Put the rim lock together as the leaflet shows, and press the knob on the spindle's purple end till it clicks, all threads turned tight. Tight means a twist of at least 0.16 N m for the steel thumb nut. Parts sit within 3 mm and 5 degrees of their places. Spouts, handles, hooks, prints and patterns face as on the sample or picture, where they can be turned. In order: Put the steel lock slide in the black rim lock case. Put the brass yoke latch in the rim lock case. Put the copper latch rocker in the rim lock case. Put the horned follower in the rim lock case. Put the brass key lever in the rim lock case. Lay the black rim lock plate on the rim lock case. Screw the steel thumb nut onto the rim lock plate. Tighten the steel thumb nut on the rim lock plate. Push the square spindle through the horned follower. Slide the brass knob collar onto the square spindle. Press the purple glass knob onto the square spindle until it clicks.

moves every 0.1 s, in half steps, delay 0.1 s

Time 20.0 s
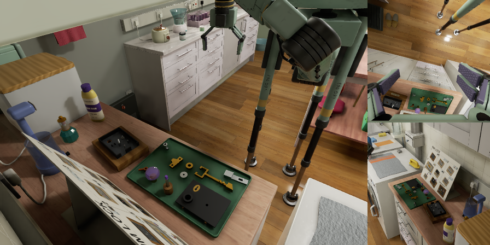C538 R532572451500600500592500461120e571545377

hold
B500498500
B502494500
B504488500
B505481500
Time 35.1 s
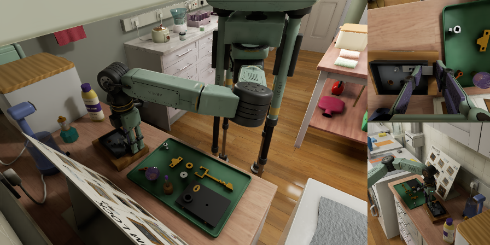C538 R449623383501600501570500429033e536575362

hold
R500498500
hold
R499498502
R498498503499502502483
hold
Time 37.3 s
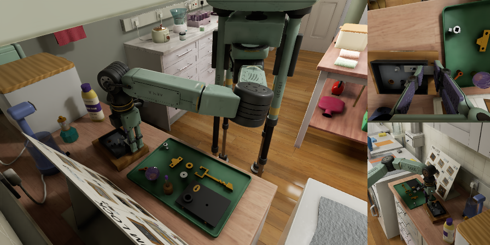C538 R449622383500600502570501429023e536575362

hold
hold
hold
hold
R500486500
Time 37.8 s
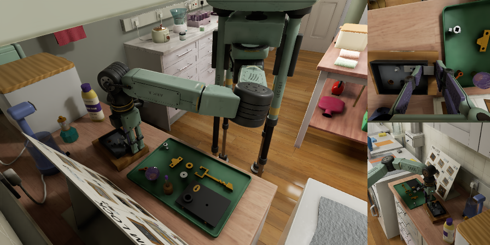C538 R449622383500600502570501429033e536575362

R500472500500500500487
R503464499500494500500
R508466496498484499500
R518480491498466499500
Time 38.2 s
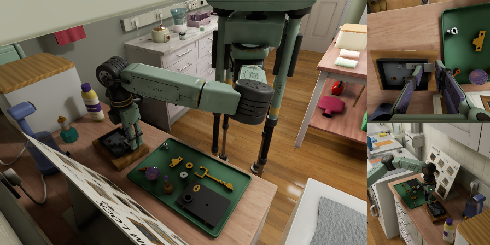C538 R450617383500600502572501431023e537571363

R526494486500446500500
R535504483500430500500
R542506480501416498500
R543504478501410498500
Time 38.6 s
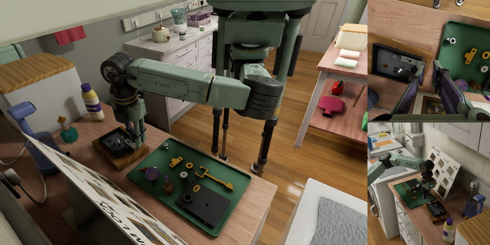C538 R456616380500600501595500468020e545569362

R545504475499406497500
R547506476499406497500
R546506478498408499500
R546504478500406500500
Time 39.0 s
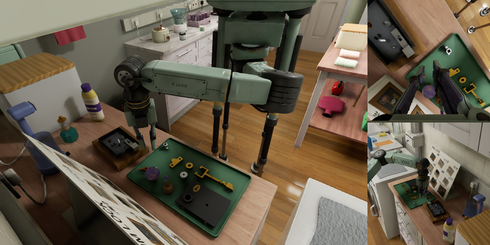C538 R466617375500600501593499536020e556564362

R543504478500408500500
R545506475501406498500
R547506476501406498500
R546504478499408497500e544506503
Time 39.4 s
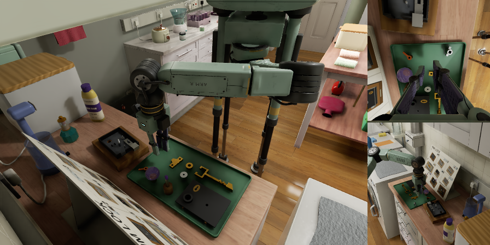C538 R474618370500600501556499583020e564561364

R546504478499406497500e544510503
R544506477500406500500e544496510
R546506478498406499500e545504508
R546504478498408499500e543508507
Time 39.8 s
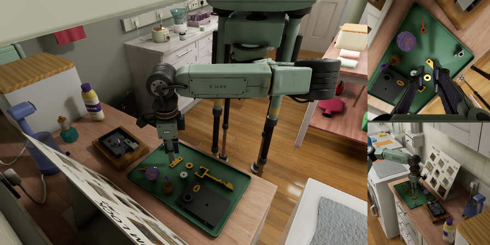C538 R484619365500600501491499600020e574560365

R545506475500406500500e543494514
R545504475500406500500e543504512
R546504478501408498500e539510509
R546506478501408498500e541498515
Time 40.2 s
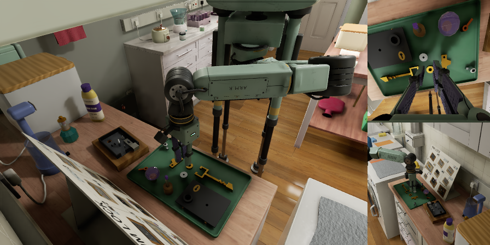C538 R495620360500600500424500565020e586562368

R546506478498404499500e540490519
R546506478498406499500e539508514
R544506477500408500500e538506515
R545506475500406500500e536492522
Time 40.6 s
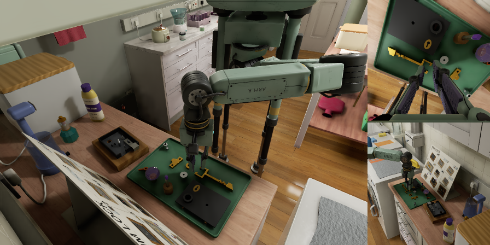C538 R505621355500600500400500501020e595562372

R543504478500410500500e534500518
R539504480500416500500e531516511
R537506481500426500500e527512510
R529510485500442500500
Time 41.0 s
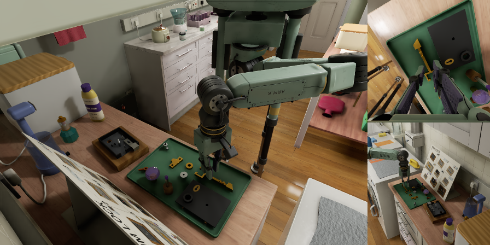C538 R513622351500600500416500446020e601563374

R522514488500456500500
R512518493500474500500
R507518497499488497500
R502512501
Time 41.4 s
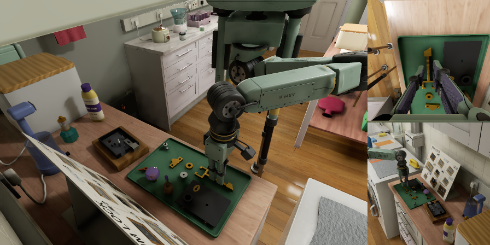C538 R518625348500600500439500421020e604563376

R499504502500500500500
R500500500
hold
hold
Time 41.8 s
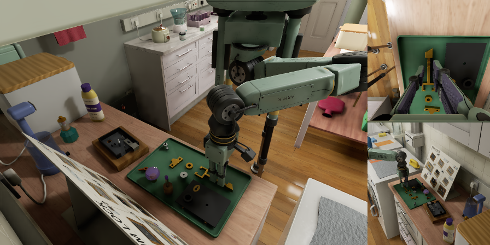C538 R518626348500600500440500420020e604563376

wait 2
R500510500
R500518500
R500522500
R500518500
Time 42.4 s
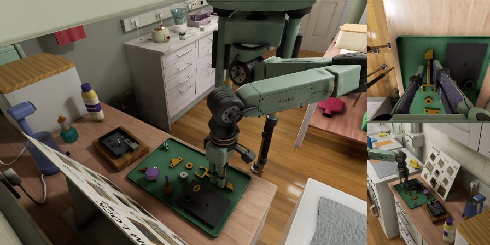C538 R518629348500600500439500420020e604565376

R500512500
hold
hold
R500498500500500500481
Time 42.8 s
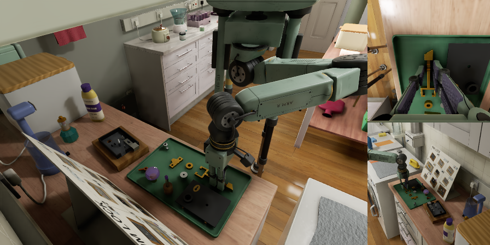C538 R518631348500600500439500420020e604565375

hold
hold
hold
hold
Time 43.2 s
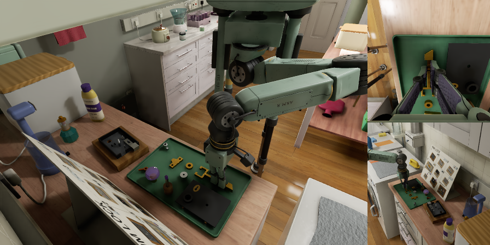C538 R518631348500600500439500420007e604565376

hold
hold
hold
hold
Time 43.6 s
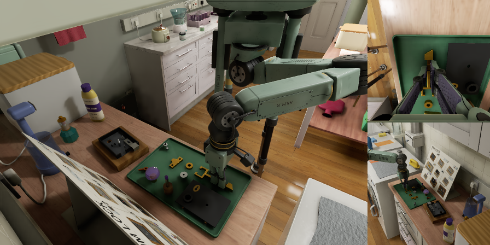C538 R518631348500600500439500420007e604565375

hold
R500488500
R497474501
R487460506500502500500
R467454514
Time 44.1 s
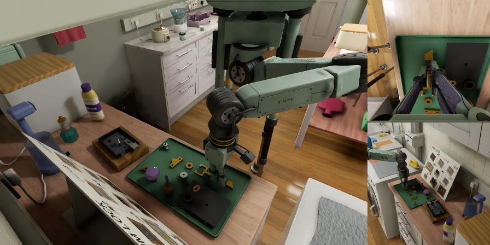C538 R518627348500600500439500420007e604564376

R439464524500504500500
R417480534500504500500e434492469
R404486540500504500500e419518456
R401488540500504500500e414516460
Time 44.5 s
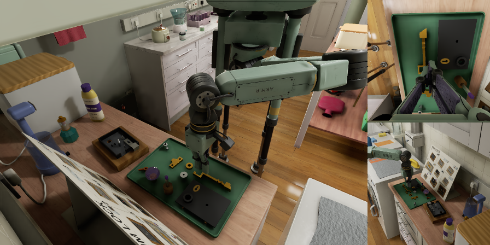C538 R501620355500600500437500422000e590561370

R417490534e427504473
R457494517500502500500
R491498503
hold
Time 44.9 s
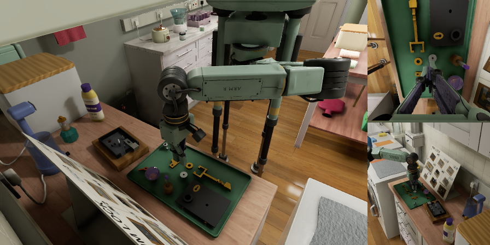C538 R490618360501600500436500423000e580562366

hold
R503492499500500500520
R508486496
R525490490
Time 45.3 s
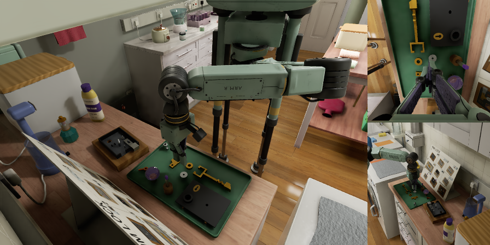C538 R491617359501600500436500423002e580561366

R545500482500498500500
R566510472
R576518469500496500500
R576522469
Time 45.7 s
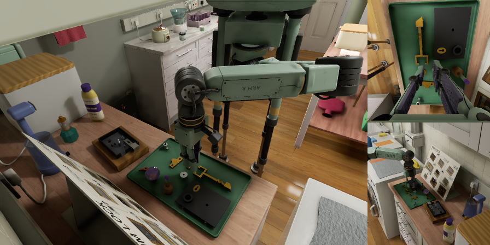C538 R501618355500600500437500423020e588562369

R568524473500498500500
R555526479500498500500
R540524483e534524510
R521520490e517518504
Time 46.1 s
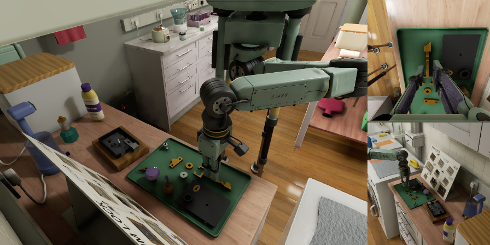C538 R516624349500600500438500421020e603567374

R509518497
hold
hold
R498500499
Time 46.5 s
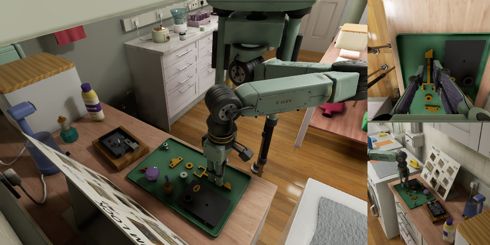C538 R517626349500600500438500421020e603568374

hold
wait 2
R500510500
R500518500
R500522500502500501500
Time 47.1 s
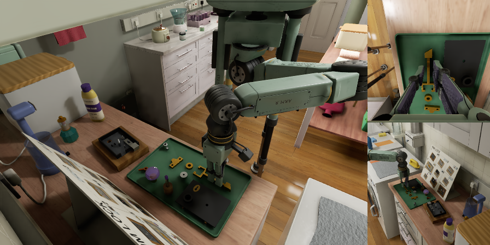C538 R517628349500600500438500421020e603569374

R502518501
R502512501
hold
hold
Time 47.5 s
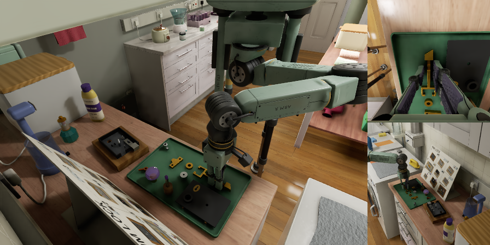C538 R517631349500600500438500421020e604570374

R499500497500498500480
hold
R500500500
hold
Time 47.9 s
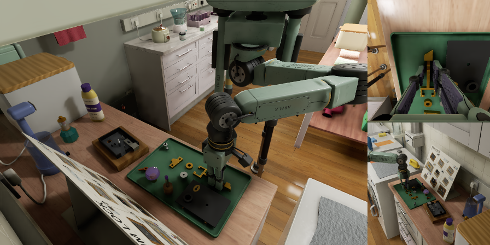C538 R517631348500600500439500421013e604570374

hold
hold
hold
hold
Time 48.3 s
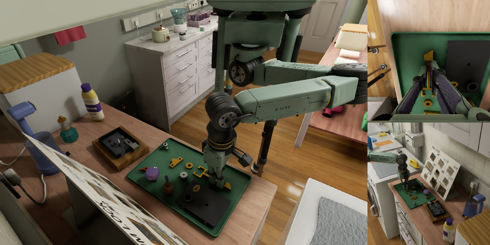C538 R517631349500600500439500421007e604570374

hold
hold
R500486500
R497472501
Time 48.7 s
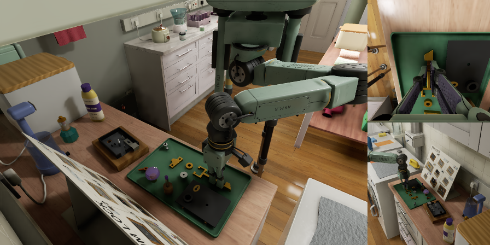C538 R517631349500600500439500421006e604570374

R484460506500502500500
R467456514
R441464523500502500500
R420476534500504500500
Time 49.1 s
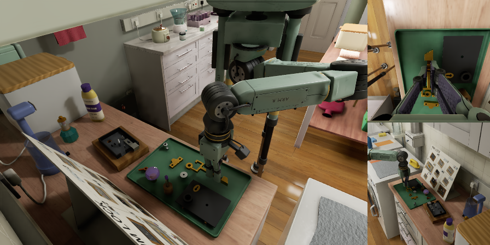C538 R512622351500600500438500421006e598565372

R404484540500506500500e418488468
R401486540
R399486541499504502500
R401486540499504502500
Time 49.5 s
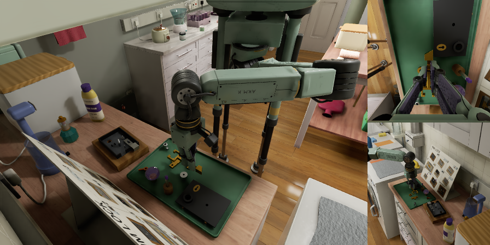C538 R492619359500600500436500423006e579562366

R401486540500504500500
R400484542502504501500
R398484542501506503500e402498495
R400486539499506502500
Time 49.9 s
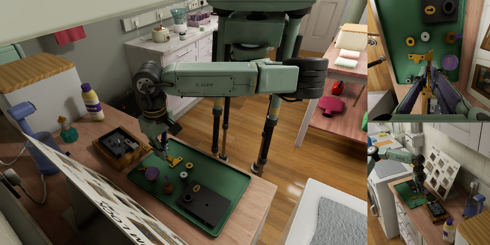C538 R473616367501600501434501425006e563559364

R399486541
R401486540499504502500
R411488537499504502500
R421490532499504502500
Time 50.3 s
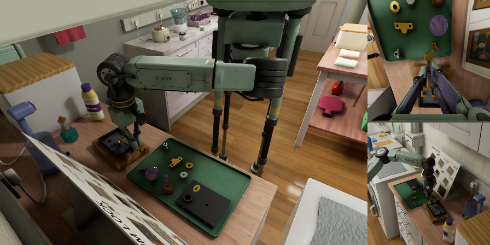C538 R449613376501600500431500428006e536558367

R437498526
R451504520501502503500
R472512510
R488514504
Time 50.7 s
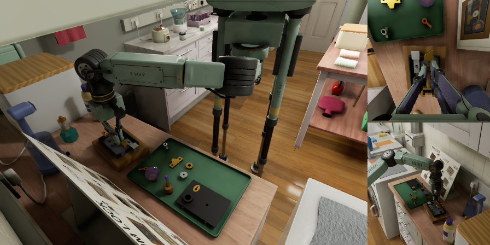C538 R437613381500600500429500429006e526559370

R497510501500500500500
hold
hold
hold
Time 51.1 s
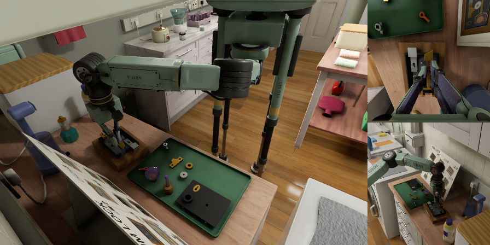C538 R435615382500600500429500429006e525560370

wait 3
R500500500
R500504500
R500508500
R500510500
R500510500
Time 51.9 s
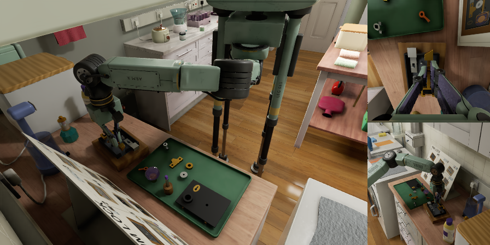C538 R435617382500600500429500429006e525561370

R500510500
R500510500
R500510500
R500512500
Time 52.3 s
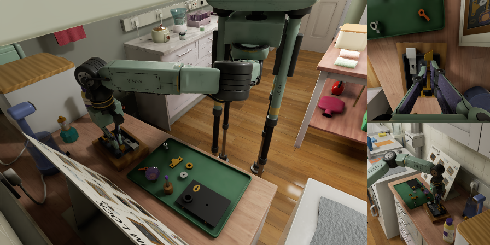C538 R435619382500600500429500429006e525561370

R500512500
R500510500
R500500500
hold
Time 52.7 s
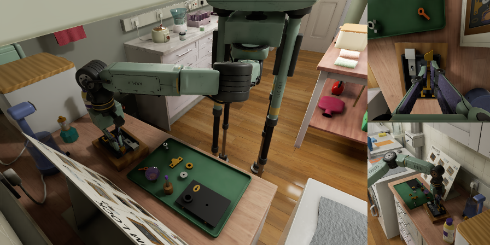C538 R435620382500600500429500429006e525562369

hold
hold
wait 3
R500502500501502503500
R500504500
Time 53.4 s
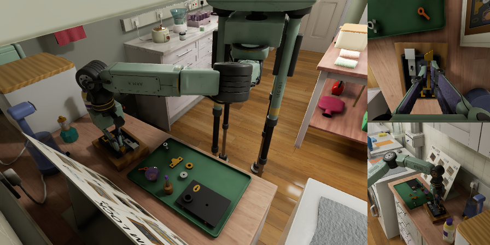C538 R435620382500600500429500429006e525562369

R501508498
R500508500
R500510500
R500508500
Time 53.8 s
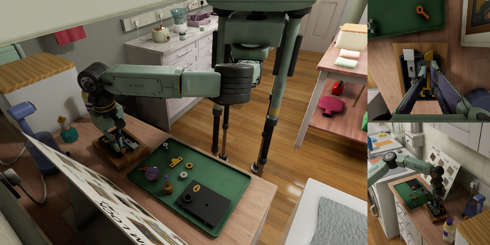C538 R435622382499600500429499430006e526563369

R500508500
R500506500
R500504500
hold
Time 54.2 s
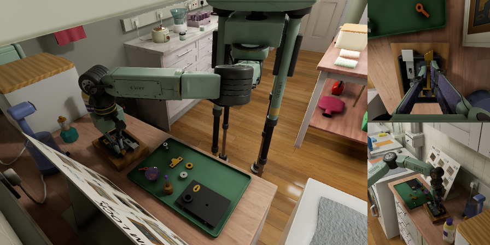C538 R435624382499600500429499430006e526564369

hold
R498500499500500500510
R498500499500500500504
hold
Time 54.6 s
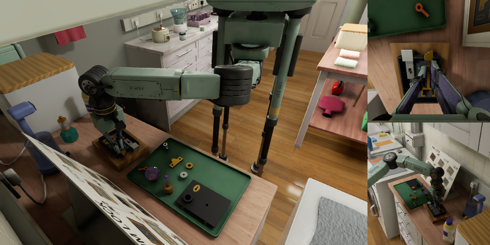C538 R435624382499600500429499430011e525564369

hold
hold
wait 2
R500486500
R500470500500500500530
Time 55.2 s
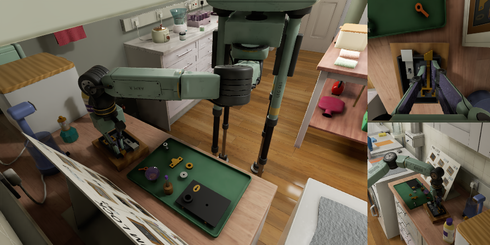C538 R435624382499600500429499430011e525563369

R501446498500504500500
R501430498500510500500
R505438496500524500500
R509454494500540500500
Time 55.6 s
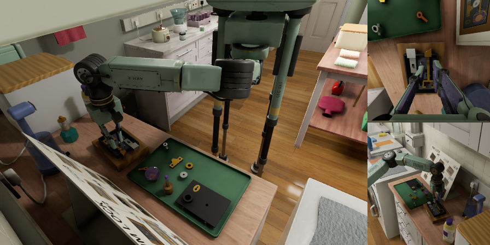C538 R435612381499600500425499434027e526558371

R514482490498562499500
R519500486498578499500
R520512484500586500500
R519514486500590500500
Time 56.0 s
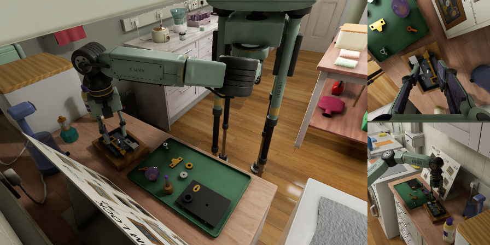C538 R438608379499600500405499469041e528559369

R520514484498594499500
R520514484497594501500
R520514484500592500500
R520514484500592500500e514532486
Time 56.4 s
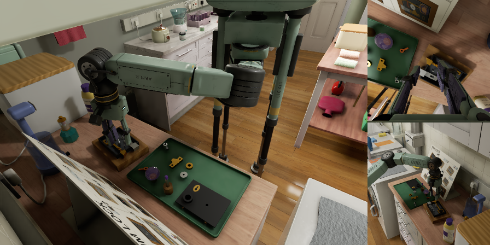C538 R443611376499600500410499543041e533566366

R519514486500592500500
R519514486500590500500
R520512484498592499500
R520514484497594501500
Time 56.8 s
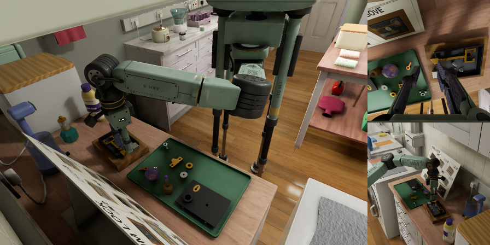C538 R447614372499600500457499590041e536571363

R519514486500592500500e525498495
R519512486500590500500e524492497
R520512484500594500500
R520514484500592500500
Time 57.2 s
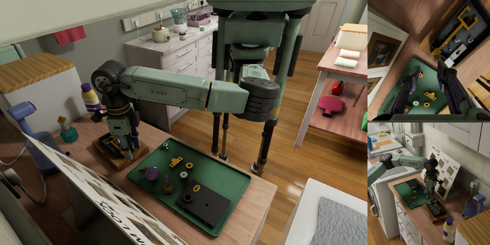C538 R451617370499600500515500599041e540571362

R520514484500592500500
R522514486498592499500
R518514488498584499500
R515514488500572500500
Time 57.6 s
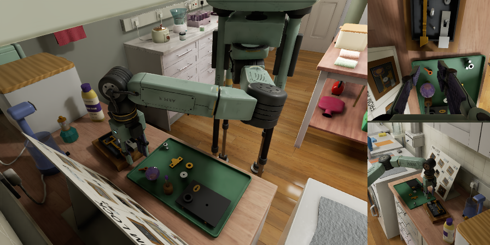C538 R456620366500600500579500561041e545576360

R511516491500558500500
R510518492500544500500
R505520496500528500500
R503518499500512500500
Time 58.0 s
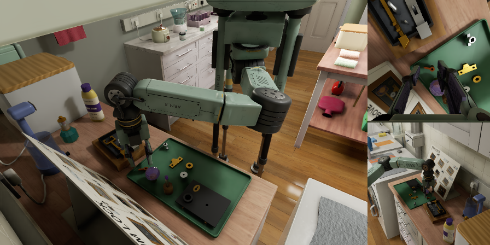C538 R458624364500600500597500526041e547580359

R500510500
hold
R500500500500500500500
hold
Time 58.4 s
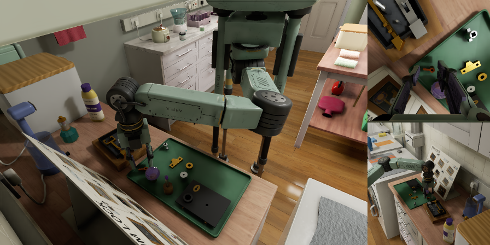C538 R458626364500600500597500523041e547580359

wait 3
R500508500
R500514500
R500516500
R500512500
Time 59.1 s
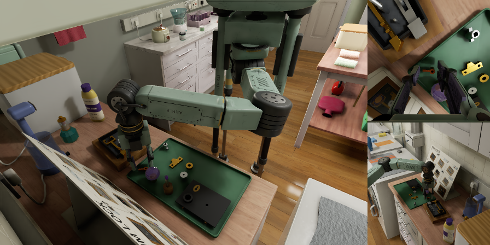C538 R458628364500600500597500523041e547581359

hold
hold
R499500502500500500487
hold
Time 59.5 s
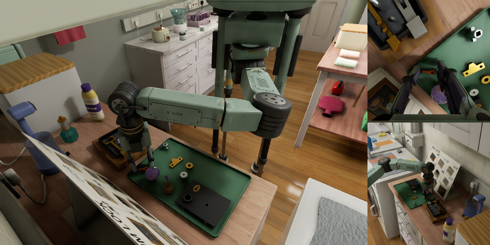C538 R458629364500600500597500523041e548582359

hold
hold
hold
hold
R500488500500500500497
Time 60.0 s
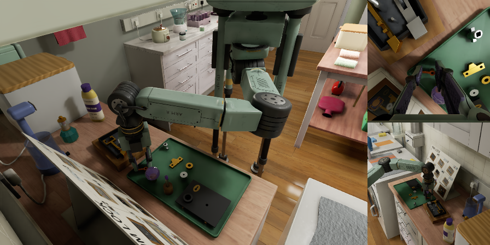C538 R458629364500600500597500523030e547582359

R499474502500498500500
R492464509500490500500e491464506
R481460518500482500500e481448511
R465456532500468500500e461450515
